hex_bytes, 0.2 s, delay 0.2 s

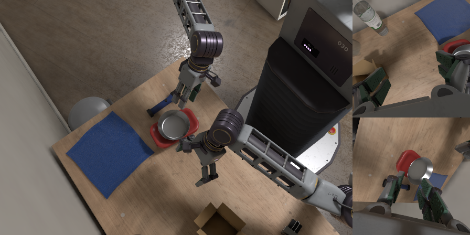R -45 1061 473, -31 90 -30, -62 -43 -66, 44. L -24 1072 247, -42 88 -23, -48 0 88, 112. Camera 1234, -6 93 35, 100 7 0

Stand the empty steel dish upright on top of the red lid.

7CA8147CF8008008008C87FE801803800800800000
